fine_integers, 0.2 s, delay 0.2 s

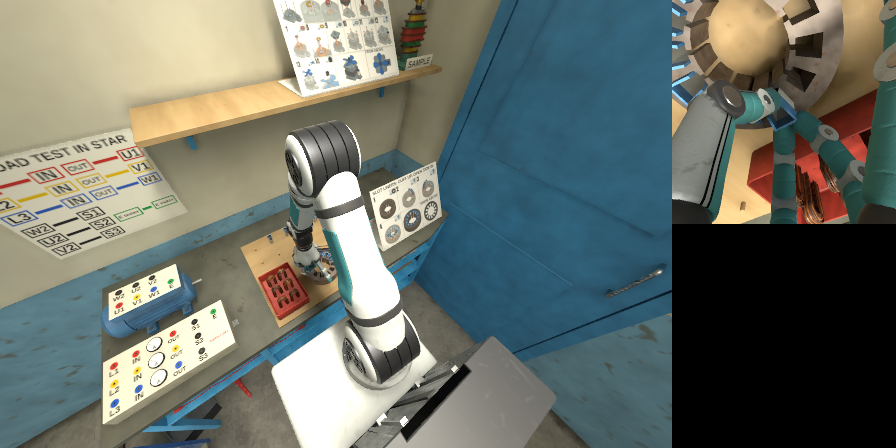R 462 -34 80, -5 -2 -100, -7 100 -2, 15, tips 0 -17 147, 95 -31 143, 9 12 147, -8 11 146, -89 -29 145. Base. Camera 7 143 886, 55 -37 -75, -56 -83 0
46205,-3371,8032,1060,-30936,360,1455,0,-1706,14687,9500,-3110,14291,857,1193,14688,-819,1144,14583,-8899,-2871,14524,0,0,0

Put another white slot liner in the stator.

46241,-3381,6564,1058,-30955,334,44,100,-406,13987,9539,-3127,14269,632,-77,14030,-857,458,14287,-8925,-2883,14507,-1,1,0
